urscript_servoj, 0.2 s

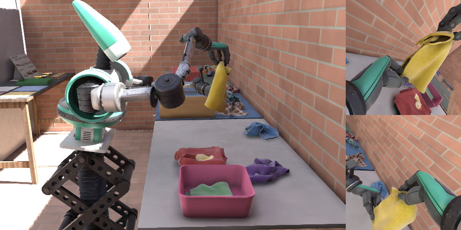R joints 101 17 -59 91 58 -69 34, 566 102 409, 34 26 -90, 71 55 43, 1, tips 15 36 125, 22 52 126, 1 52 126, -12 44 120, -27 49 109. L joints 62 62 -55 101 138 -32 14, 553 108 248, -15 -96 -25, -98 17 -5, 0, tips 16 -39 125, 22 -51 126, 6 -51 126, -12 -47 122, -28 -49 110. Torso joints 223. Base. Camera 349 -1437 600, 0 96 -27, 100 0 -2
servoj([1.7696, 0.3001, -1.0371, 1.5952, 1.0136, -1.2090, 0.6005]) # right
rq_move(251) # right
set_thumb([0.015, 0.036, 0.125]) # right
set_index([0.022, 0.052, 0.126]) # right
set_middle([0.001, 0.052, 0.126]) # right
set_ring([-0.012, 0.044, 0.120]) # right
set_little([-0.027, 0.049, 0.109]) # right
servoj([1.0831, 1.0854, -0.9612, 1.7548, 2.4105, -0.5606, 0.2443]) # left
rq_move(255) # left
set_thumb([0.016, -0.039, 0.125]) # left
set_index([0.022, -0.051, 0.126]) # left
set_middle([0.006, -0.051, 0.126]) # left
set_ring([-0.012, -0.047, 0.122]) # left
set_little([-0.028, -0.049, 0.110]) # left
set_torso([0.223])
set_base([0.000, 0.000, 0.0000])

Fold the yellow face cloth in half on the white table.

servoj([1.7656, 0.3083, -1.0385, 1.6058, 1.0166, -1.2152, 0.5989]) # right
rq_move(255) # right
set_thumb([0.020, 0.075, 0.105]) # right
set_index([0.018, 0.027, 0.114]) # right
set_middle([0.005, 0.039, 0.119]) # right
set_ring([-0.012, 0.043, 0.119]) # right
set_little([-0.028, 0.049, 0.109]) # right
servoj([1.1135, 1.1054, -0.9700, 1.7587, 2.3807, -0.5700, 0.2684]) # left
set_thumb([0.020, -0.079, 0.103]) # left
set_index([0.018, -0.027, 0.114]) # left
set_middle([0.005, -0.040, 0.119]) # left
set_base([0.000, 0.000, 0.0001])
